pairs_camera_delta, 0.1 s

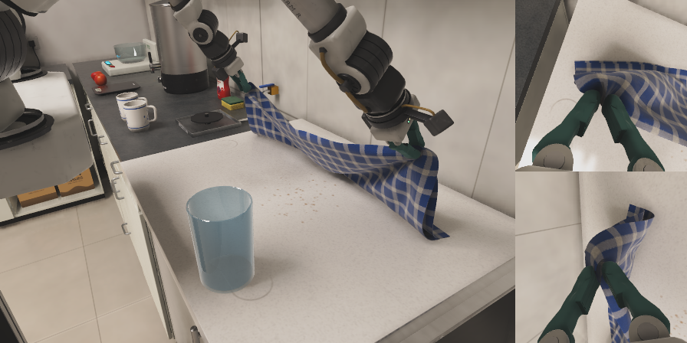R 257 -41 594, 61 54 58, -50 83 -25, 3. L -37 -236 994, 49 59 65, 56 36 -75, 3. Camera 430, -5 -88 -47

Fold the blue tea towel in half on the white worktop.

R: position x=-43 y=+54 z=-4 rotation rx=-4.2 ry=-3.6 rz=+8.5 grip=+2 | L: position x=-43 y=+54 z=-5 rotation rx=-4.5 ry=-3.1 rz=+6.4 grip=+2
